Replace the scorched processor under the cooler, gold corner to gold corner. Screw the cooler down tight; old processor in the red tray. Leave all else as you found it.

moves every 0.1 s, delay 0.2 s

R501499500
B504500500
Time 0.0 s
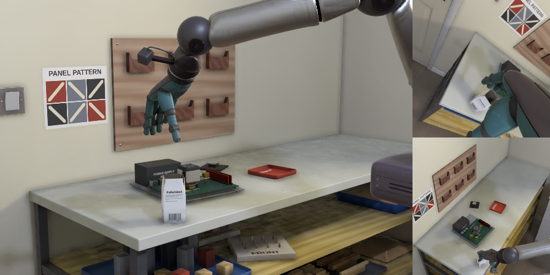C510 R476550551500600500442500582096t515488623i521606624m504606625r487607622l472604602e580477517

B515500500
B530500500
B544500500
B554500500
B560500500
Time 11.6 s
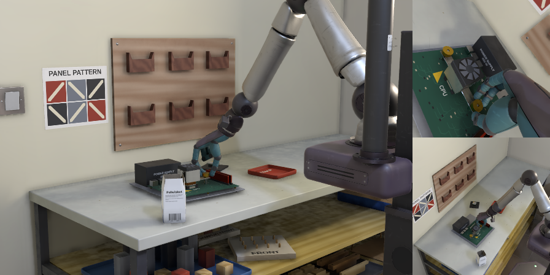C510 R499597664500600501407499536021t514529624i525568626m505563625r490543556l478542551e566470634

Ri499499500m500499501r500500503
Rr500500502l500500502
R502500500499503500500r500500502
R502500500499508500500r500500502
R502500499500516500500r500500502l501500501
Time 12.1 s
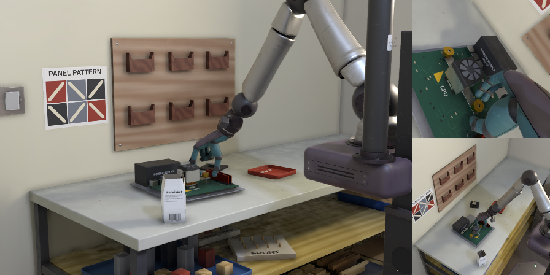C510 R499598664500600500407500537034t514522624i523571626m506572625r490541563l478540557e566470634

R501499498500526500500r500500502l501500501
R501499499501534500500
R501498500501540500500r500499501l500499501
R501498500501545500500
R501497500501549500500
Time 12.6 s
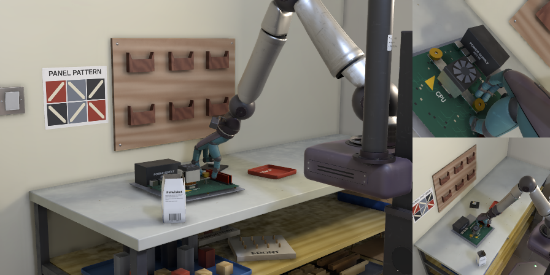C510 R500598664500600499421501562034t514522624i523571626m506571626r490541565l479540559e556470621

R500497499501553500500
R499496498501555500500e463548412
R498496498501555500500e469552427
R499497498502549500500e476548447
R500498498501539500500
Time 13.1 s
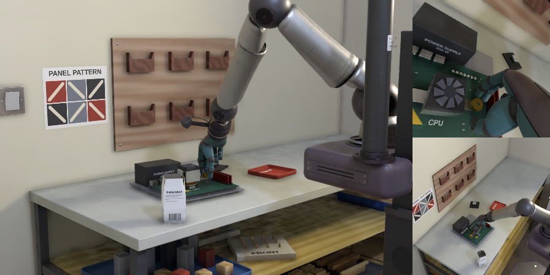C510 R500598664500600499479501598034t514522624i523571626m506571626r490540566l478539559e538481586

R501499498501526500500
hold
R501499499500506500500
R501499500
hold
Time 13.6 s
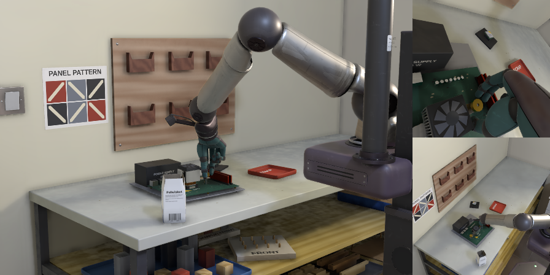C510 R500598663500600500522500598034t514522624i523571626m506571626r490540566l478539559e531494572

hold
Rt501504501i500494500m500495500
Rt501511501i500488500m500488500
R502500501i500494500
Rt500506500i500494500m500494500
Rt500502499i500496499m500499499
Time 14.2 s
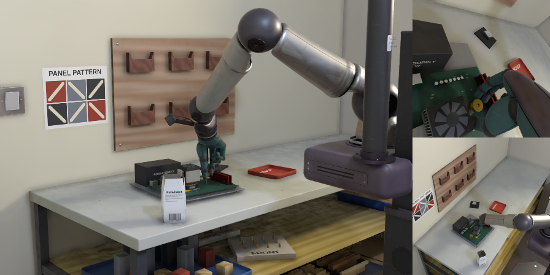C510 R499598663500600500523500597029t515524624i523568626m506569626r490540566l478539559e531494572

Rt501510497i499492498m500496498r500501498l501501499
Rt501518493i498490496m500493496r500500497l501500497
R501499499500495500500i498490497r500500497
R501499499500487500500t502518494i499489497m500494497r500500497l501500497
R501499500500476500500t503522492i498487495m499492496r500500497
R501499500500467500500t503524491i498485495m499490496r500500497l501501498
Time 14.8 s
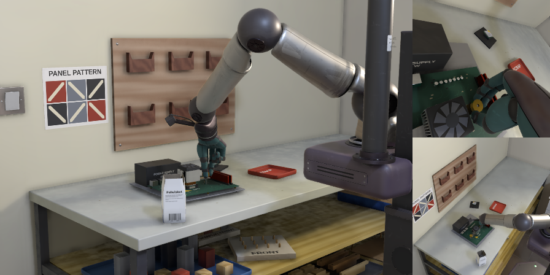C510 R500598663500600500523500597013t515532624i524562626m506559624r490540564l479539558e531494573

R501499500500461500500t502523491m500491496r500500497l500500498
R502499501500458500500i498485495l500500498
R501499500500457501500m500493497r500501497l500500498
R501499500500456501500t501521492i497486495l500501498
R501499500500456501500t501520492i497487495m499494497
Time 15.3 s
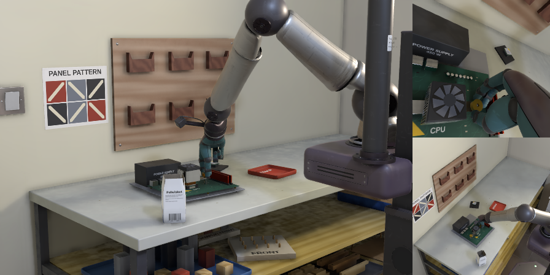C510 R500598664501600500486500599012t516533624i524562626m506558624r490540559l479540554e536483582

R501499499500456501500t501518494m500495498r499501499l500501499
R501499499500457501500t501517494i498487496l500501499
R501499499499458501500t501519493i498486495m500494497r499501499e549488584
R501499499499463501500m500493497r500501499l500501499
R501499499499470500500
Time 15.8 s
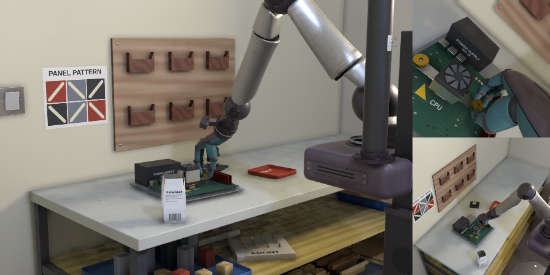C510 R500598664501600500428500570013t516533624i524563626m506559624r490541557l478541551e550471611

R501498499500480501500t502520492i497485495m499492496r500501499
Rt503521492i497485495m499491496
hold
hold
hold
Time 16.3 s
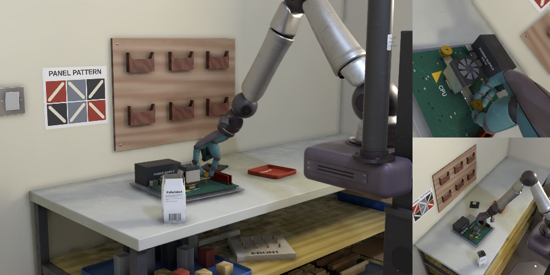C510 R500598664500600501407500537012t515534624i524563626m506559624r490543556l478542551e565470633

hold
Rt502513496i498491497m500495498
Rt500502500i500498500m500499500
Rt500498500i500502500m500502500
Rt500497500i500504500m500504500
Rt500493499i500507499m500508499r500499502l500499501
Rt500490500i500508500m500511500l501497503
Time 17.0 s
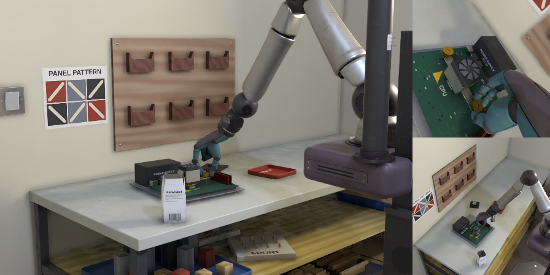C510 R500598664499600501407499536016t515532624i524564626m506560625r490543555l478542551e565470634

Rt500493500i500505499r500498506l500499504
Ri500502500m501504501r500499504l500499503
R502501499500502499500l501499506
R501500498500505499500i500499500r500500505l501499504
R501500497500512500500i500499500l501500504
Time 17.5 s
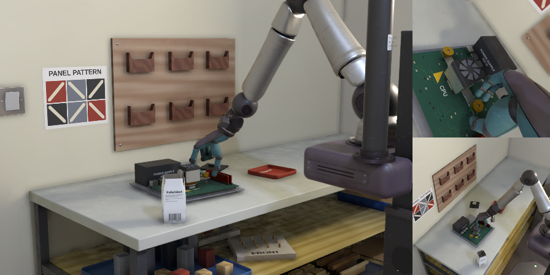C510 R500598664500600500407499536034t515523624i524572625m506572625r490540560l478540554e566470634

R500500498500521500500r500500504
R500499499500529500500
R500498500500535500500
R501498500501534500500
R501498500501528500500
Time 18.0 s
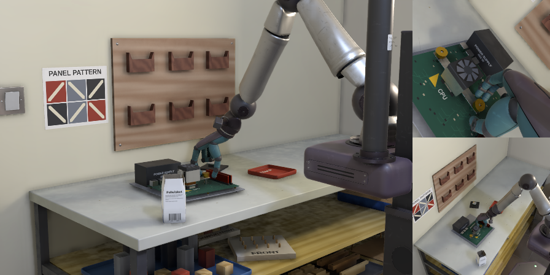C510 R500598663500600499415501553034t515522624i524571625m507572625r490540566l479539559e557470623

R501497500501519500500
R501498500501511501500
R501499500
hold
R501499500
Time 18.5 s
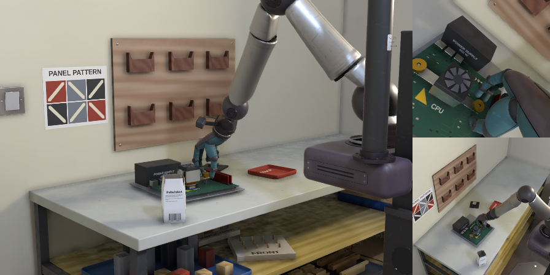C510 R499598663500600500439500579034t515522624i524571625m507572625r490540566l479539559e546473603

hold
hold
R499498503
R496497508
R497497512
R501497515
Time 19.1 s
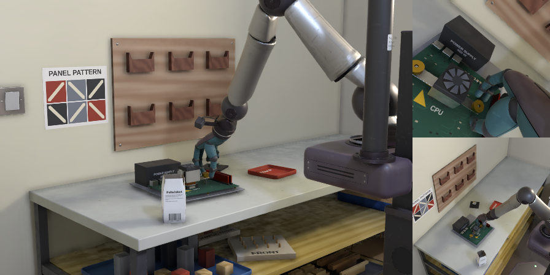C510 R499598664500600500440500580034t515522624i524571625m507572625r490540566l479539559e545473601

R503498517
R500498518500500500500t499502500
R494499517
R487499513t499506500
R483499505t501507500
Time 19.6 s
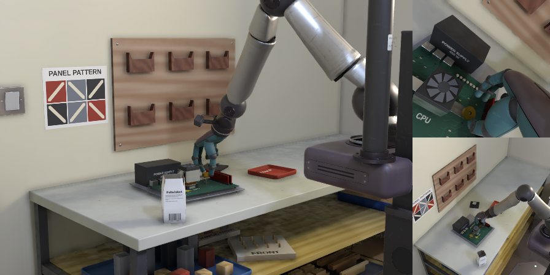C510 R499597669500600500440500580039t515518624i524571625m507572625r490540566l479539559e546473607

R481499496t503508500
R486499487t505506500
R492499481t507503500
R501499480t507498501
R510500482t505495501
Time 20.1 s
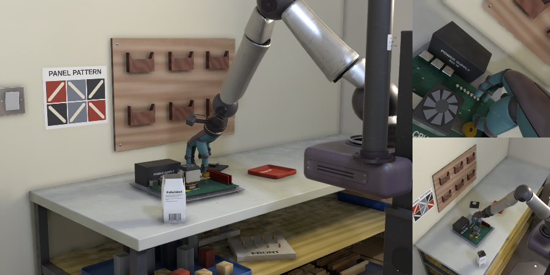C510 R493597671500600500440500580028t512529624i524571625m507572625r490540566l479539559e544475608

R516500488t502492501
R519500495t499491501
R518500504t497491501
R516500511t495493501
R509499516t494496500
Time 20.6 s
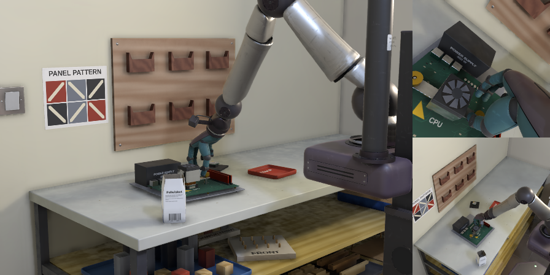C510 R495597665500600500440500580031t521526624i524571625m507572625r490540566l479539559e544474603

R502499518t494500500
R493499516t495503499
R487499512t497505499
R484499504t500507499
R483499495t503507500
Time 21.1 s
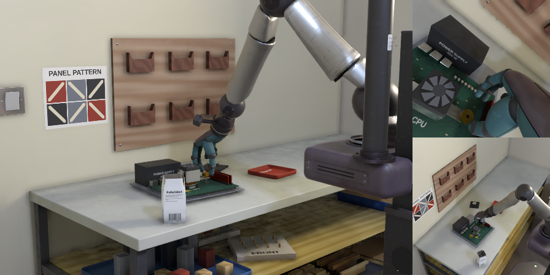C510 R498597671500600500440500580041t512516625i524571625m507572625r490540566l479539559e546473608

R486499487t505506500
R492499481t507504500
R500500479t510499501
R510500481t507495501
R516500487t504492502
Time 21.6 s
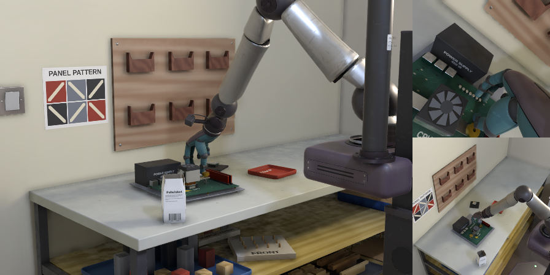C510 R492597669500600500440500580027t513530623i524571625m507572625r490540566l479539559e544475607

R520500495t501490502
R517500499t498491501
Rt496493501
Rt495496500
Rt496499500
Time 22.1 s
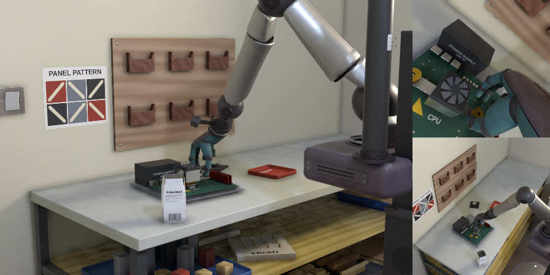C510 R497597666500600500440500580036t520520625i524571625m507572625r490540566l479539559e545473603

Rt498503500
hold
R502499501t499503500
R505499507t500502499
R506499512t500502499
R503499517t499503499
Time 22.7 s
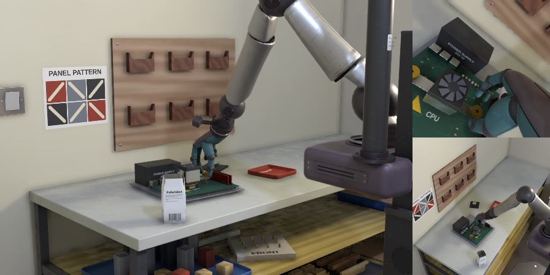C510 R498597666500600500440500580036t515520625i524571625m507572625r490540566l479539559e545473603

R497499518
R490499515t499506499
R484499509
R481499500t503506500
R483499491t504505500
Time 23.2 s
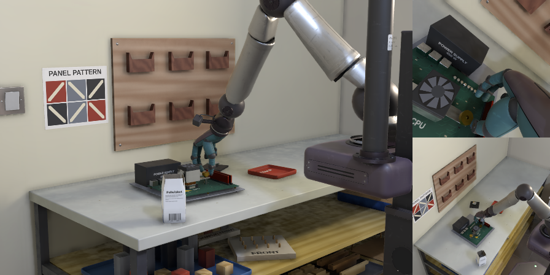C510 R498597671500600500440500580037t512519624i524571625m507572625r490540566l479539559e546474609

R489499483t506503500
R497500480t506498501
R507500481t505495501
R513500485t502493502
R518500492t500492501
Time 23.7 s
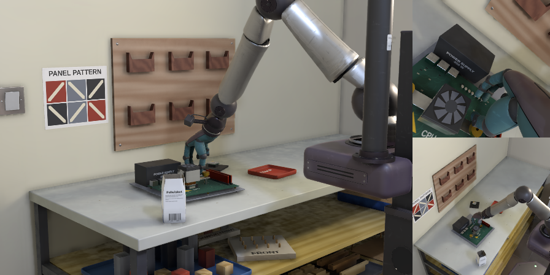C510 R492597668500600500440500580027t517530623i524571625m507572625r490540566l479539559e544475606

R519500500t498492501
R517500508t496494501
R512499514t496497500
R504499517t496500500
R497499517t497502499
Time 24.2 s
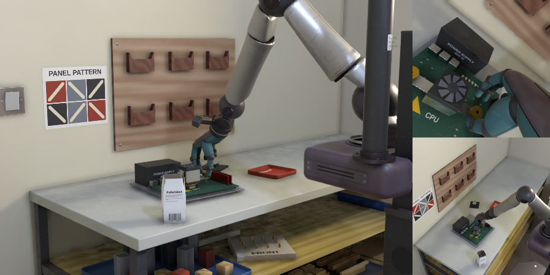C510 R498597667500600500440500580038t517519625i524571625m507572625r490540566l479539559e545473604

R490499514
R485499508t501504500
R482499500t503504500
R484499491
R489500483t506502500
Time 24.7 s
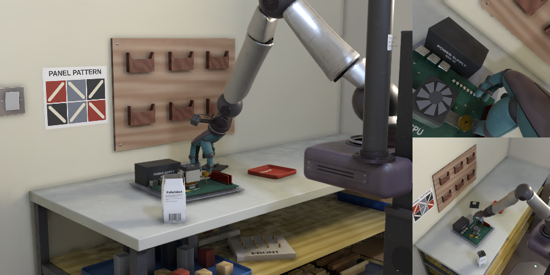C510 R496597673500600500440500580036t511520624i524571625m507572625r490540566l479539559e546474610

R498500479
R508500480t504495501
R515500485t501494501
R518500493t499494501
R519500497t498496501
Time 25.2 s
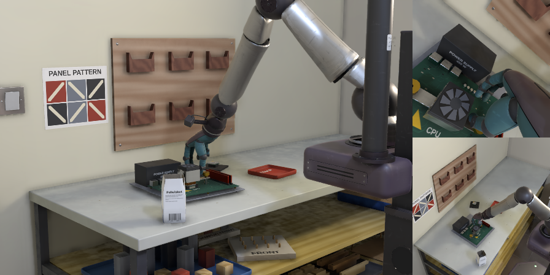C510 R493597666500600500440500580031t518525624i524571625m507572625r490540566l479539559e543475604

R517499495t497498500
R514499493
Rt498501500
R504499496t499502500
R502499498
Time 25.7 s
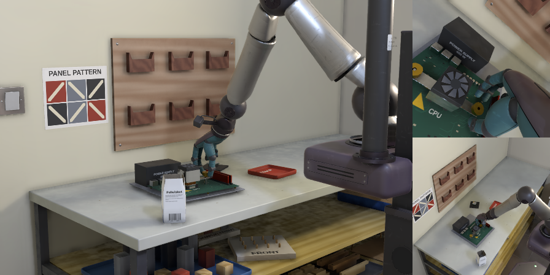C510 R498597664500600500440500580036t516520625i524571625m507572625r490540566l479539559e545473602

hold
hold
Rt500505500i500496500m500496500
R501498500t500506500i500495500m500495500
Rt500506500i500495500m500495500
Rt500506500i500495500m500495500
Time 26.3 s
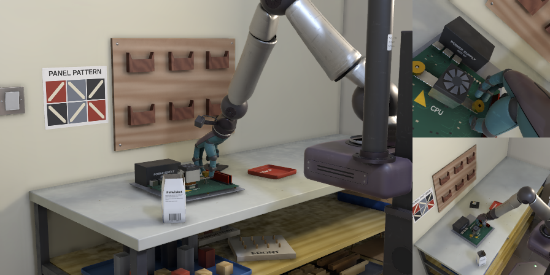C510 R499597663500600500440500580031t515524625i524569625m507570625r490540566l479539559e545473601

Rt500505500i500495500m500495500
Rt500505500i500495500m500495500
Rt500506500i500495500m500494500
R502499499500499500500t500501500m500500499
R502496499500495500500t500506498i499498499m500497498
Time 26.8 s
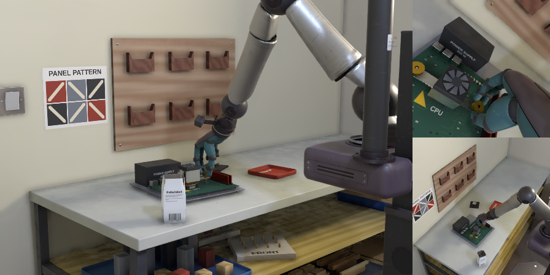C510 R499597663500600500440500580017t515531625i524563626m507564626r490540566l479539559e546472601

R502493499500491500500t501512496i499496498m499495497r500500497l500500498
R502488500500489500500t501515495i499494497m499492497
R503484499500489500500t501513496i499493498r500500497l501500497
R511481491m500492497r500500497
R522481481m500492497l501501498
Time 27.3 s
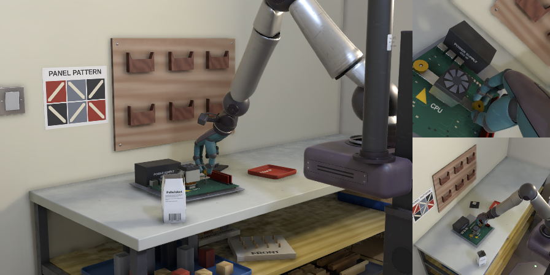C510 R499595663500600500434500575014t515533624i524561625m506563625r490540563l479539558e549470605

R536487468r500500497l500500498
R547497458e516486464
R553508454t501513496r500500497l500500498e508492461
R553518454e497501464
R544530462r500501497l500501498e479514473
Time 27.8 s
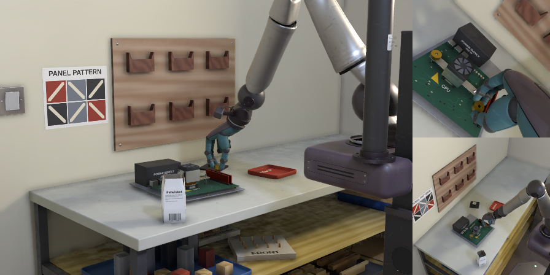C510 R510590653500600500430500571014t515533625i524561625m506563625r490540560l479539555e558463601

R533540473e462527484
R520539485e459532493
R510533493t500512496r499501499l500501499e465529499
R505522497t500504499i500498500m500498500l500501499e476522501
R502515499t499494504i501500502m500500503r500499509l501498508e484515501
